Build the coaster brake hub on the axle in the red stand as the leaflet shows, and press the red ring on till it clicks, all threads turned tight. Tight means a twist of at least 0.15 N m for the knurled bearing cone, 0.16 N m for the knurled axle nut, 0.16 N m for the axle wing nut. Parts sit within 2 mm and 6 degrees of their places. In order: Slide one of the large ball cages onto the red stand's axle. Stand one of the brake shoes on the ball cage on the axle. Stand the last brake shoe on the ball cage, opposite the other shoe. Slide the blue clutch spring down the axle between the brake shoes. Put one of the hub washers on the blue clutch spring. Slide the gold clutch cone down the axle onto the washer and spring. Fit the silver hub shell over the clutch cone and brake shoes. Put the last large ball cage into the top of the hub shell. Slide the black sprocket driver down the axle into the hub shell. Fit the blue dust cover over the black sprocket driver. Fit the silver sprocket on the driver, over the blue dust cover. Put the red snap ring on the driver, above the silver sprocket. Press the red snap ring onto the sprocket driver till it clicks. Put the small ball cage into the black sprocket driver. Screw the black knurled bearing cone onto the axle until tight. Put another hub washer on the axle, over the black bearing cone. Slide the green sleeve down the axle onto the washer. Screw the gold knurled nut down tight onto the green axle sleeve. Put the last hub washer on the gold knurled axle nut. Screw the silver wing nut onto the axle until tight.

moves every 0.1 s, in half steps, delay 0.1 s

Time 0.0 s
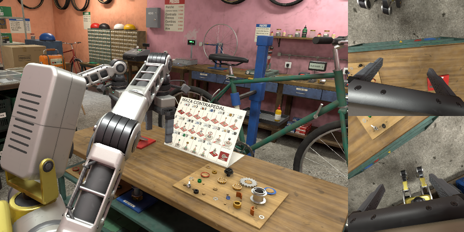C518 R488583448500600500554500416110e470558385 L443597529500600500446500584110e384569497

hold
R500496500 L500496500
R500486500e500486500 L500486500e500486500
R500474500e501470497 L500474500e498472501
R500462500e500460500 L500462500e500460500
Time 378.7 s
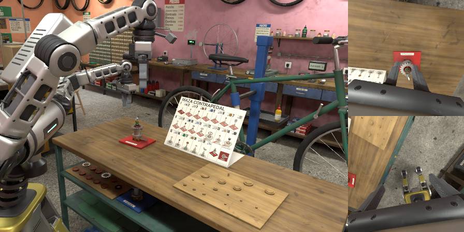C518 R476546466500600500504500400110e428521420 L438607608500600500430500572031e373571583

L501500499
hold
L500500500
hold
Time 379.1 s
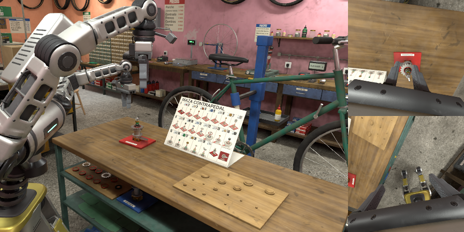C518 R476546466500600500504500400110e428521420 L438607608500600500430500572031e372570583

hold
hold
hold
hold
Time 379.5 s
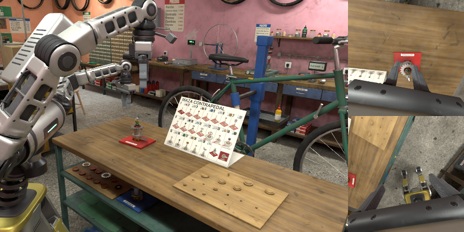C518 R476546466500600500504500400110e428521420 L437607608500600500430500572031e372570583

hold
hold
hold
hold
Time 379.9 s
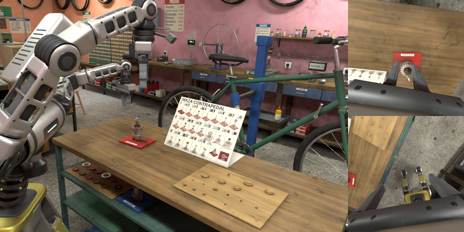C518 R476546466500600500504500400110e428521420 L437607608500600500430500572031e372570583

done
